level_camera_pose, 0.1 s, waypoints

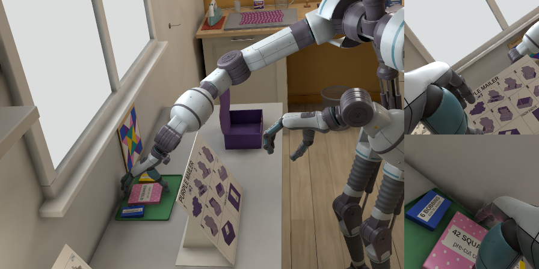R -348 1099 1568, -1 100 -1, -100 -1 3, 119, tips 21 -23 147, 30 140 148, 6 144 148. L 154 753 1220, -41 91 10, 88 42 -21, 50, tips 21 -23 153, 30 -93 154, 6 -93 154. Base. Camera 1941, -6 48 87, 99 11 0
R413775642499600499400499503119t500500500i500500500m500500500 L539688555459591510588542479050t500500500i500500500m500500500 B500500500

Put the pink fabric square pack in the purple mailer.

R414776642501600499400501504119t500500499m500496502 L538689555459591510588542478050t500500501 B499500500
